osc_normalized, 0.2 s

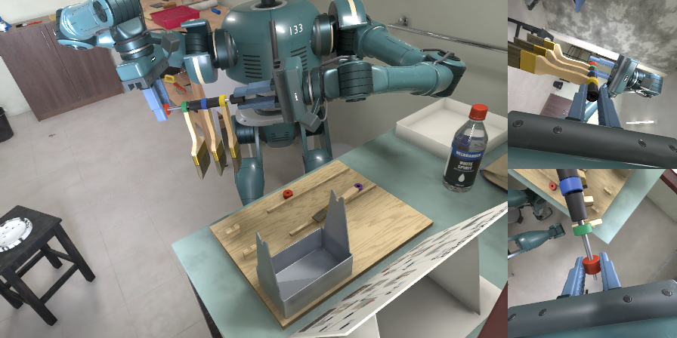R 417 -254 1115, 5 13 -99, 98 -21 2, 23. L 452 -87 1138, -21 -97 -12, 6 -13 99, 17. Base. Camera 1069 -49 1433, -79 -5 -61, 4 99 -13

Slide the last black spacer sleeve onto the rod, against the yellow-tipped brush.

[0.000, 0.000, 0.000, 0.000, 0.000, 0.000, 1.00, -0.019, -0.111, -0.011, 0.000, 0.000, 0.000, 0.98, 0.000, 0.000, 0.000]
